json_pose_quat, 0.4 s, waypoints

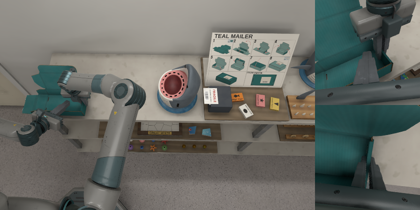R 631 -62 35, 7 -1 -100, -1 -100 1, 8. L 589 0 110, 80 -31 -51, -36 -93 0, 0. Base. Camera 70 -450 1230, 42 0 -91, 2 -100 0
{"right": {"position": [0.631, -0.062, 0.035], "rotation": [0.004, 0.999, -0.004, 0.033], "gripper": 0.008}, "left": {"position": [0.589, 0.000, 0.110], "rotation": [0.090, 0.854, -0.159, 0.487], "gripper": 0.000}, "base": [0.000, 0.000, 0.000]}

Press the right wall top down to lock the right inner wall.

{"right": {"position": [0.630, -0.063, 0.036], "rotation": [0.003, 0.999, -0.004, 0.034], "gripper": 0.000}, "left": {"position": [0.584, -0.060, 0.077], "rotation": [0.068, 0.857, -0.116, 0.498]}}
